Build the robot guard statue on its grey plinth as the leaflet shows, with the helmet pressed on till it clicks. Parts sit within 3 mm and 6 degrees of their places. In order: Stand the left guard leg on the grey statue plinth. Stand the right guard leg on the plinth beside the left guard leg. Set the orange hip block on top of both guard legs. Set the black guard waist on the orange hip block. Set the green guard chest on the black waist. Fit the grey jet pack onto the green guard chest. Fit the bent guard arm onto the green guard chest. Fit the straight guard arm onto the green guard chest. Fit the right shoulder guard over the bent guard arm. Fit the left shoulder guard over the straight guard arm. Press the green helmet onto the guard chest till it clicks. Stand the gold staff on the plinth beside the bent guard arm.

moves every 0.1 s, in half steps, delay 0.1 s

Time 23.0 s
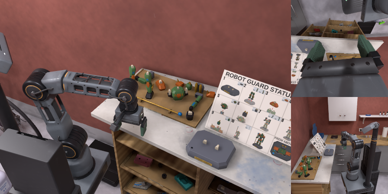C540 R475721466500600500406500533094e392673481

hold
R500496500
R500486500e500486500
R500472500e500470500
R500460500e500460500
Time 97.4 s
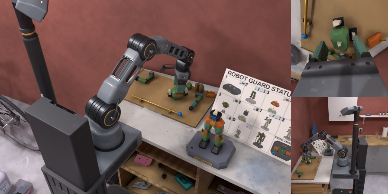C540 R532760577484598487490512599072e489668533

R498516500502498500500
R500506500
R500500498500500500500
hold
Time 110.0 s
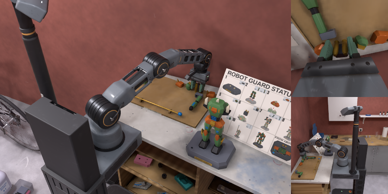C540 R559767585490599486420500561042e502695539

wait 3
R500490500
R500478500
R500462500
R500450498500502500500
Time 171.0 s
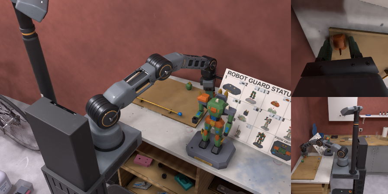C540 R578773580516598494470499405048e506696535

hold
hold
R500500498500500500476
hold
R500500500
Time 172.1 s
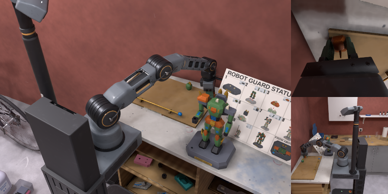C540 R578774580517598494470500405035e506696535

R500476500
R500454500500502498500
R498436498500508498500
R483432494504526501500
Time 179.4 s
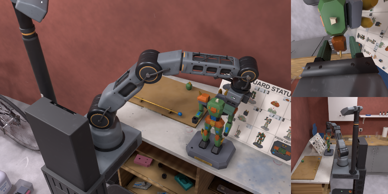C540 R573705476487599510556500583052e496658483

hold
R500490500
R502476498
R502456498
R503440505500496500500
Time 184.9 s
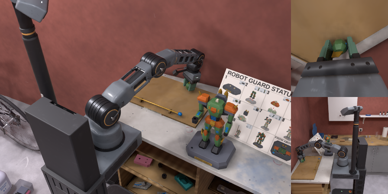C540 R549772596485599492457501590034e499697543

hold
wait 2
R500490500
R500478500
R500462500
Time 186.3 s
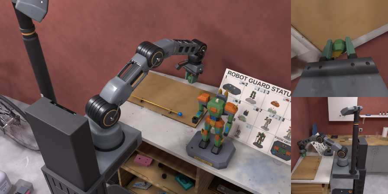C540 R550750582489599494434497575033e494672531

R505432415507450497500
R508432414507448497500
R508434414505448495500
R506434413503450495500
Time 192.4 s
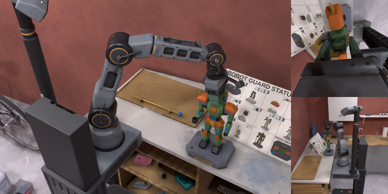C540 R561700484515599491444501417050e470643490

R498460502
R498448502498502500500
R497448504
R496456507502500500500
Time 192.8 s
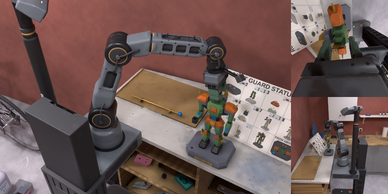C540 R560691484515598490443500418050e469643490

R494472517505498503500
R492490531507498504500
R488510549513496505500
R483526562517492508500
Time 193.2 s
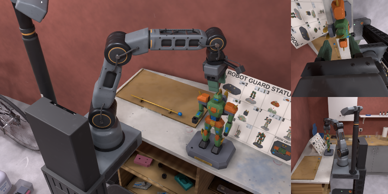C540 R559686489513599495444503417050e468643491

R481538570515490507500
R480546576515490507479
R478550577512488509500
R476552579511488508500
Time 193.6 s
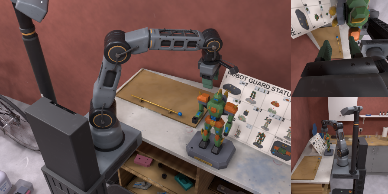C540 R555695505508599507451510414050e468642493

R475558581511488508500
R476562579510488510500
R475568572510490512500
R472576568509492514500
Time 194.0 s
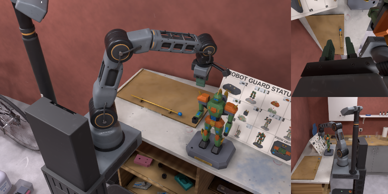C540 R550708522499599515458513410029e470643496

R468582557509498516500
R466586548509502518500
R465588540508504520500
R464590533508506522500
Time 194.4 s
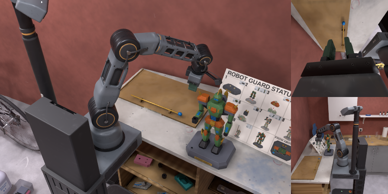C540 R543726534486597521457513411029e477646500

R462592527507508524500
R459592522505510526500
R459588520503510527500
R461580519501510525500
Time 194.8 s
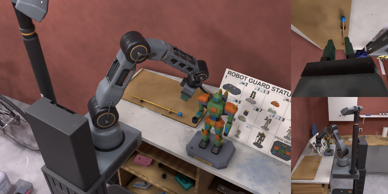C540 R534746540470592526450508414029e487653505

R467568513500508520500
R472554508499504514500
R481536504498502508500
R489520502
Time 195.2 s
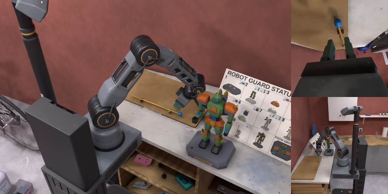C540 R528760543459587528445501416029e493658508

R496510501
hold
hold
hold
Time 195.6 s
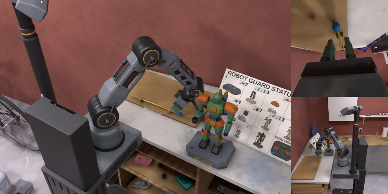C540 R527762544458587528445500417029e493658509

hold
R498504502
R495510505
R490522510
R487530512
R486532509
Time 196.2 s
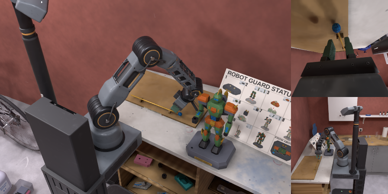C540 R525766545458587527445500416029e495660510

R489530506
R491522504
R495514503
R498506502
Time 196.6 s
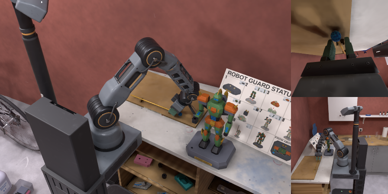C540 R523771547458587528445500417029e496662512

hold
hold
R500500500498500500471
hold
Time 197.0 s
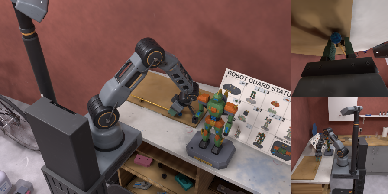C540 R523772547458587527445500417029e496662512

hold
hold
hold
R500500500
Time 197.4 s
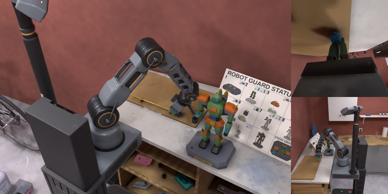C540 R523772547458587527445499416006e496662512

hold
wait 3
R500492502502500500500
R499480504504498501500
R501462504504498501500
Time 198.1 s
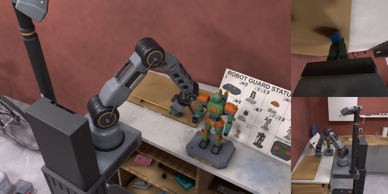C540 R523771547458587528445500416006e495661512

R497446504504496499500
R477442495504496499500
R452444484
R432454472
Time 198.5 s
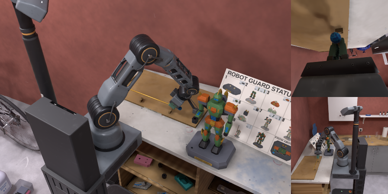C540 R520759546458586529447503415006e486653508

R419466465498500502500
R419474465
R423476466
R436478472
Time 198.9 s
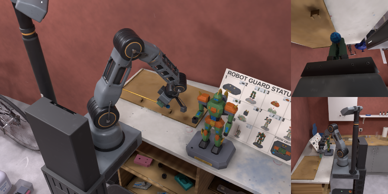C540 R503752539458586529447502415006e472644502

R451482480
R468486487
R483490492500498502500
R493496496
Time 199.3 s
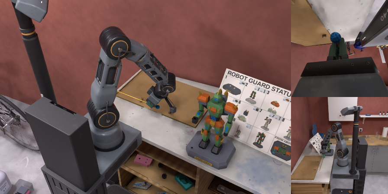C540 R493748535458586528447502415006e464642498

hold
hold
hold
B499500497
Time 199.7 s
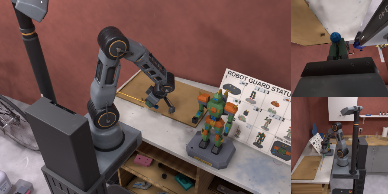C540 R493748535457586528448502415006e464642498

B496500488
B492500474
B488500459
B484501447
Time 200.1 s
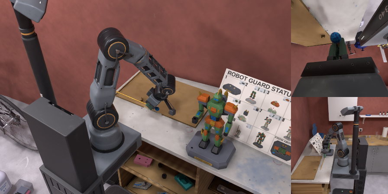C540 R495748529459586531442502419006e463642494

B481501438
R500498498 B479501432
B478502427
B477502424
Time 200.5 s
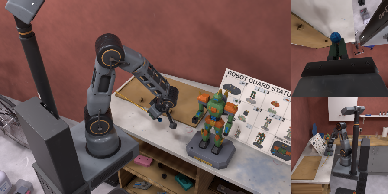C540 R498748509466586538427502432006e460642481

B477502426
R500500500 B478502429
B480502435
B482501444
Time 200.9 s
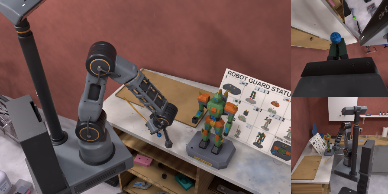C540 R497748487476586545414502450006e454642469

B485501455
B489501465
B493501477
R501500502
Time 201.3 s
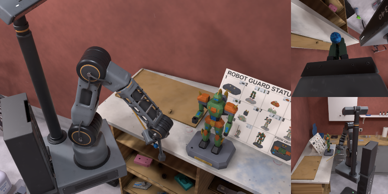C540 R495748477481586547409502460006e450642463

hold
hold
hold
R500500500
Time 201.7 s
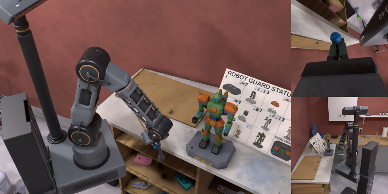C540 R495748477481586547409502460006e450642463

hold
hold
R503492501501498497500
R507482501500498494500
R507476495489496485500
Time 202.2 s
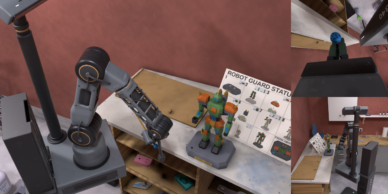C540 R496746477482586547409504459006e448641463

R504474488481496475500
R503462486476494464500
R508448488473492455500
R508434494473490451500
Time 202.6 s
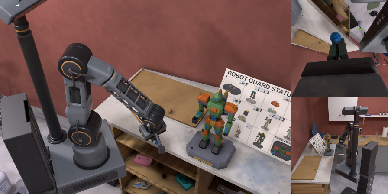C540 R497738474504595530414519453006e428639467

R510424498475488450500
R519416499477488449500
R530412498480488448500
R540410496482492447500
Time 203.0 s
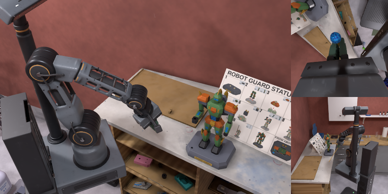C540 R500720474539591515430540441006e403644466

R546406491481496445500
R550402490483498444500
R552398489483498444500
R548394491486498445500
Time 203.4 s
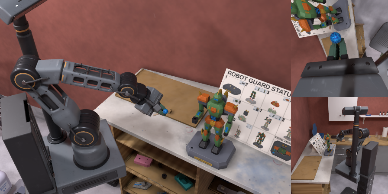C540 R511699472573568505452556432006e392649464

R543392493487498447500
R536390493489496448500
R532388498492496449500
R526388500496496450500
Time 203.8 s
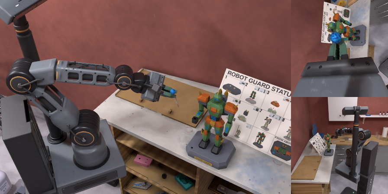C540 R519675470593536502477564426006e389651464

R519388505501494452500
R513390501504496453500
R509388496502496454500
R505386496498496453500
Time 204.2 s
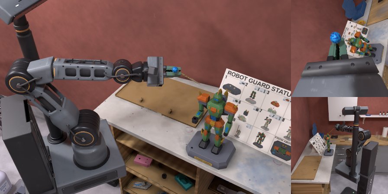C540 R522650471600501506504568426006e388651465

R501386497491494454500
R499392507479490455500
R499400518468484459500
R503418527458478468500
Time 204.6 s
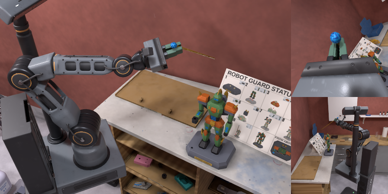C540 R522626472594470516530550419006e391649468

R509442533454476478500
R518470532451478492500
R522496526448478506500
R525518518449480517500
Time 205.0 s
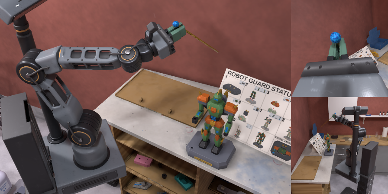C540 R525618479587474542547516413006e400645472

R528534510449484523500
R528548504451486529500
R524556496456486534500
R521556493465488534500
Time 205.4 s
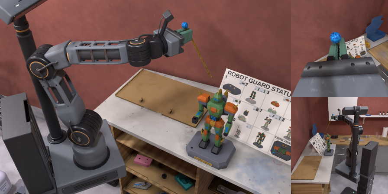C540 R531627480583510556556496417006e410642471

R517556495470490532500
R519560505474488531500
R524568511478488531500
R525568513487492527500
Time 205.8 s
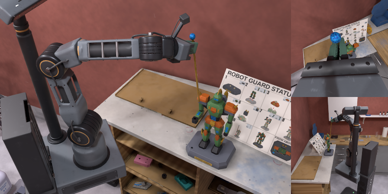C540 R536640481572540557564495423006e420640469

R517558510492496518500
R509542505496500510500
R503526503500502506500
hold
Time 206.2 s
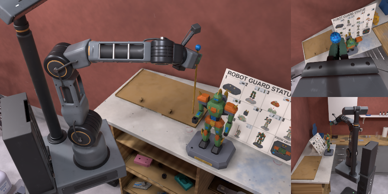C540 R539650482566549556565499424006e424639468

R501502502
R500500500
hold
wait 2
R502504499
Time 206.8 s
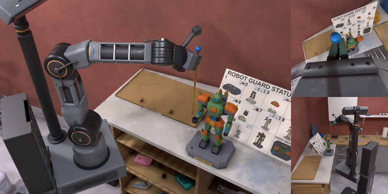C540 R539651482566549556565500424006e424639468

R504508500
R506508500499500498500
R506508498
R504508498
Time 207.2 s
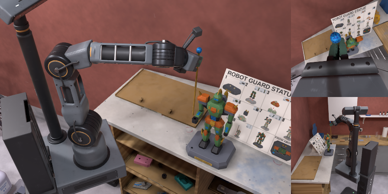C540 R540652482567549556565499424006e424639467

R504508498
R502508499
R502508499501500497500
R502508499
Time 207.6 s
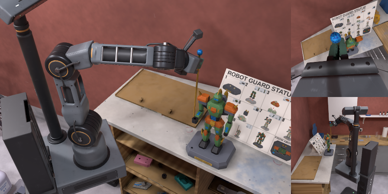C540 R540654482567548556565498424006e425639467

R502508499
R502508499
R500508500
R500508500
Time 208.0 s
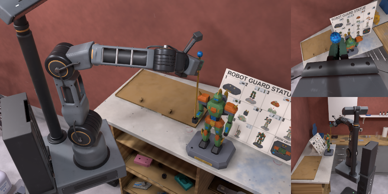C540 R541656482567548556565498424006e425639467

R500508500
R500510500
R498508501
R498504501
